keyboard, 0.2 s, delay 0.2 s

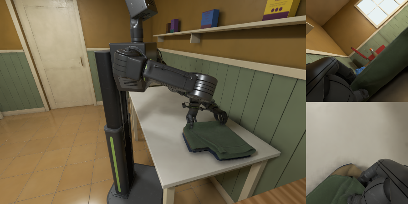R 240 504 732, 9 83 -55, -13 56 82, 3, tips 13 33 103, 18 49 106, 2 47 105, -11 43 104, -23 42 92. L 444 503 767, 11 74 -66, -12 67 73, 1, tips 19 -35 103, 18 -51 106, 4 -47 105, -11 -42 102, -23 -43 92. Base. Camera 575, 0 41 91, 100 1 0

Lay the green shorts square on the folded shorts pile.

R> w2 k1 x3 L> f1 w2 k2 x1
